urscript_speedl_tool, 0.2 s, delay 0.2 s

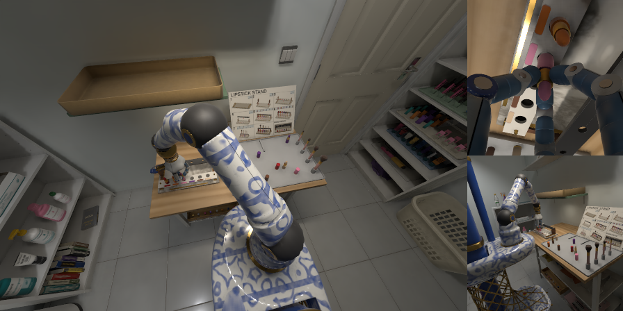R -261 686 386, 1 100 0, -2 0 100, 11, tips 0 -14 146, 12 6 146, -11 6 146. Base. Head -11 54. Camera 771, 0 80 59, 100 0 0

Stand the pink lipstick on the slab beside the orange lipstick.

speedl(in_tool([0.002, -0.004, 0.023, 0.00, 0.00, 0.00]), a=5)
rq_move(255)
set_thumb([0.000, 0.000, 0.000])
set_index([0.000, 0.000, 0.000])
set_middle([0.000, 0.000, 0.000])
set_base([0.000, 0.000, 0.00])
set_head([0.00, 0.00])
